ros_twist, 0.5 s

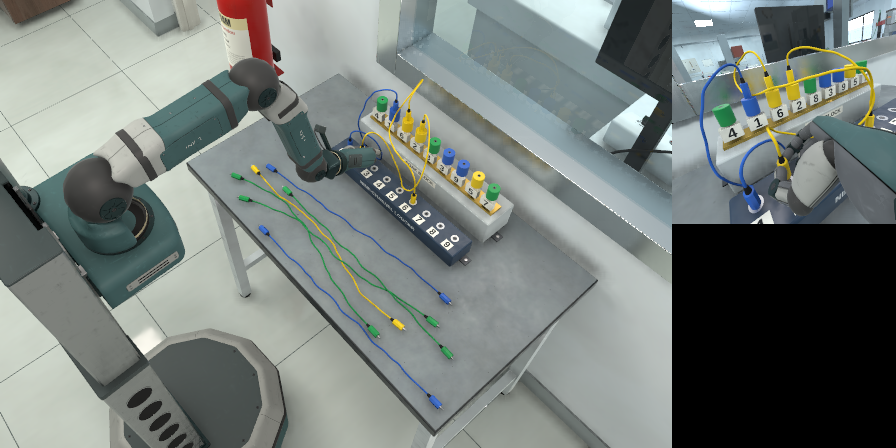R 723 0 879, 60 52 -61, 64 -77 -2, 3, tips 17 33 107, 18 58 108, 6 45 64. Base. Camera -70 -766 2125, 38 42 -82, 73 -68 -1

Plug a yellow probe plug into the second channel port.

twist: {linear: {x: 0.000, y: 0.000, z: -0.015}, angular: {x: 0.01, y: -0.02, z: 0.00}}
gripper: {position: 0.000}
thumb: {thumb_x: 0.000, thumb_y: 0.000, thumb_z: 0.000}
index: {index_x: 0.000, index_y: 0.000, index_z: 0.000}
middle: {middle_x: 0.000, middle_y: 0.000, middle_z: 0.000}
cmd_vel: {linear: {x: 0.000, y: 0.000}, angular: {z: 0.000}}
